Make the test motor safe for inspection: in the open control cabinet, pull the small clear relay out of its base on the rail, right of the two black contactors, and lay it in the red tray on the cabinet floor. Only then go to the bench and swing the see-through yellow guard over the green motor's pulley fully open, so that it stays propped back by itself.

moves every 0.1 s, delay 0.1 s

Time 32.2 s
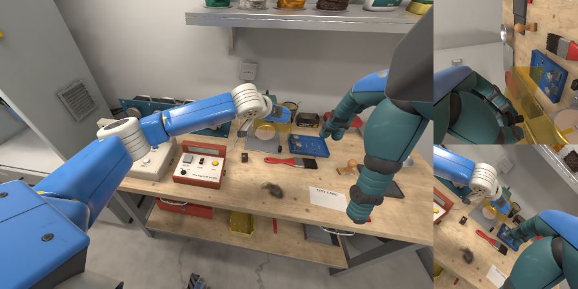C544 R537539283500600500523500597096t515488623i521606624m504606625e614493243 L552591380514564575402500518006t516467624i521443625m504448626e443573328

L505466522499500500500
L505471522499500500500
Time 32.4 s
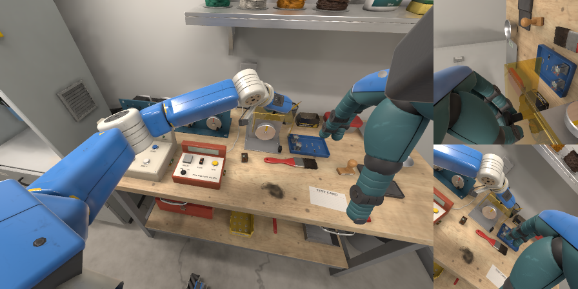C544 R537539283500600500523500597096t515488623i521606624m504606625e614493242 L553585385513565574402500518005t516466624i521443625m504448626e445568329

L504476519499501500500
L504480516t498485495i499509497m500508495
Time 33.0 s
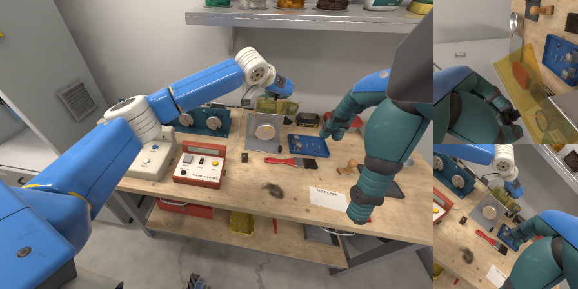C544 R537539282500600500523501597096t515488623i521606624m504606625e614493242 L555578394514567573402500519003t516465624i521445624m504450625e452560331

hold
L501495496t498493497i500504498m500503498
Lt500501500i500500501m500501500
Lt500502500i500498500m500498500
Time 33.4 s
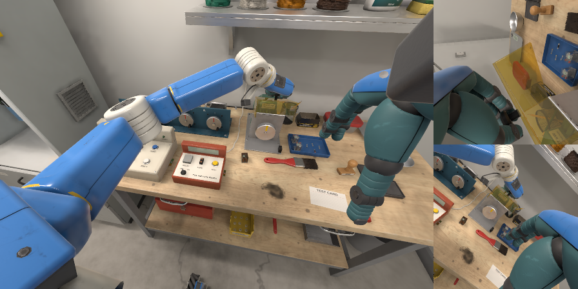C544 R537539282500600500523501597096t515488623i521606624m504606625e614493242 L555578394514567573402500519003t516465623i521445624m504450625e452560331

Lt500503500i500495500m500495500
Lt500509500i500488500m500480501
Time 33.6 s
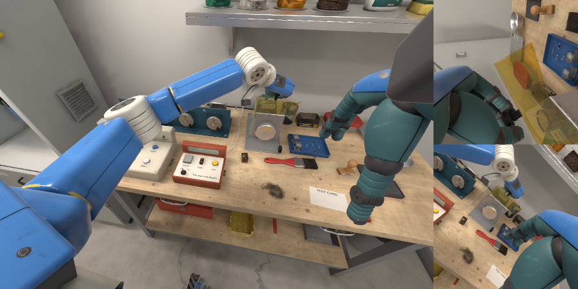C544 R537539282500600500523500597096t515488623i521606624m504606625e614493242 L555577394514567573402500519006t516468624i521444625m504449625e452560331

Lt499511500i500486500m500480500
Lt499510500i499488500m500488500
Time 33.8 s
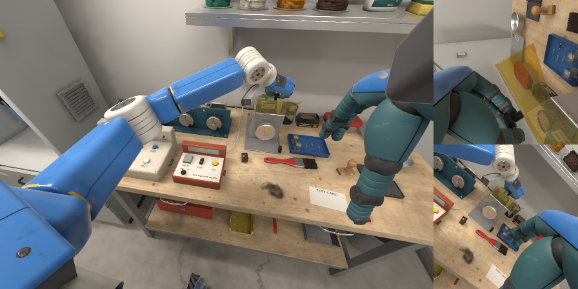C544 R537539282500600500523500597096t515488623i521606624m504606625e614493243 L555577394514567573402500519016t516472624i521439625m504442625e452560331

Lt499501500i500496500m500498499
L497498494t500497500i500501500m500501500
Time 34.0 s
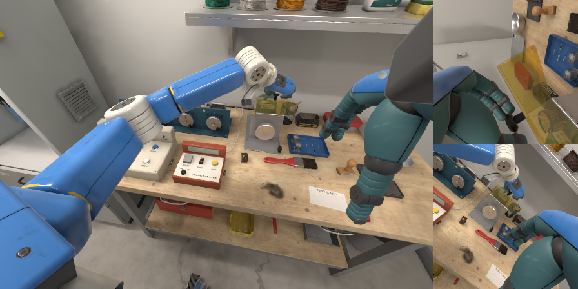C544 R537539283500600500523500597096t515488623i521606624m504606625e614493243 L555577394514566573402500519034t516479624i521430625m504430625e452560332

L495493482
L494487470
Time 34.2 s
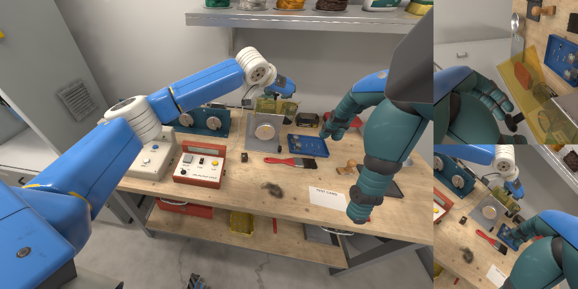C544 R537539283500600500523500597096t515488623i521606624m504606625e614493243 L555577394514566573402500519033t515478624i521429625m504431625e452560332

L493484461
L492488457500499500500
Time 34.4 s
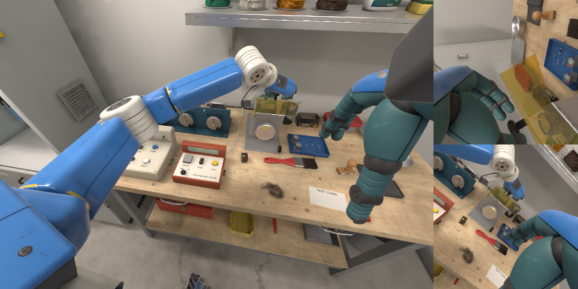C544 R537539283500600500523500597096t515488623i521606624m504606625e614493243 L554575389514566573402500519030t516476624i521431625m504431625e449560331

L492499458
L494515468
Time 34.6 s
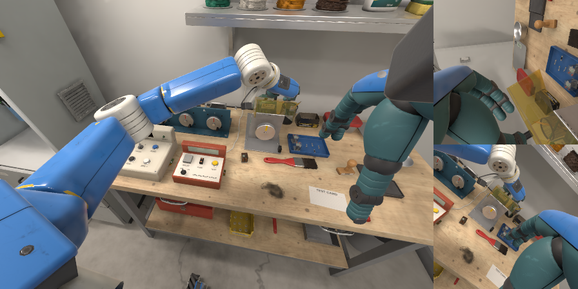C544 R537539283500600500523500597096t515488623i521606624m504606625e614493243 L553572381514566574402500518030t516476624i521431625m504431625e446560332

L497530485
L500529507
